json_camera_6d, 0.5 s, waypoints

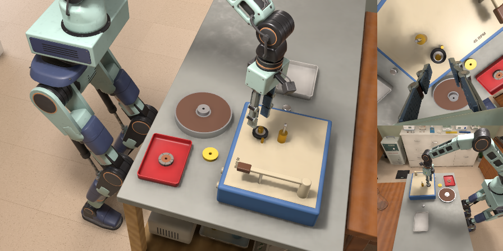R 191 -28 1219, -1 67 74, -70 53 -49, 44. Base. Camera 1822, 1 -66 -75
{"arm": {"position": [0.191, -0.028, 1.219], "rotation": [0.718, 0.523, -0.459, -0.696, 0.529, -0.485], "gripper": 0.044}, "base": [0.000, 0.000, 0.000]}

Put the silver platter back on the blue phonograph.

{"arm": {"position": [0.111, -0.075, 1.276], "rotation": [0.797, 0.456, -0.395, -0.603, 0.591, -0.535], "gripper": 0.054}, "base": [0.000, 0.000, 0.000]}
